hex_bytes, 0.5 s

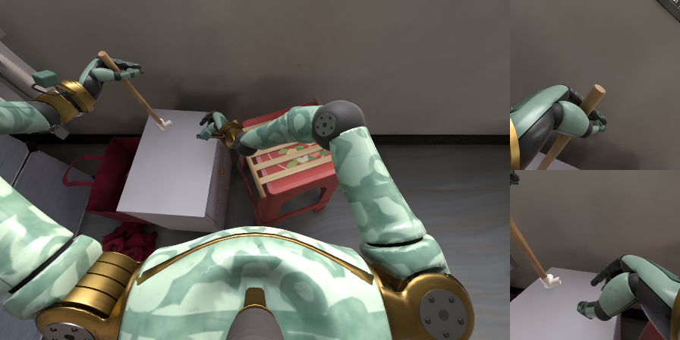R -155 494 346, -78 62 6, 8 0 100, 19, tips 13 17 104, 13 61 105, 5 36 62. L -263 324 388, 91 20 35, 36 -1 -93, 0, tips 10 -35 104, 18 -39 104, 3 -41 105. Head 0 66. Camera 964, 0 92 40, 100 0 0

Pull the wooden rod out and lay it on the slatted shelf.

800800800800800800C3180080080080080080080080080083981382C8CE806702FFC8007FE7F8800800800800800800800800
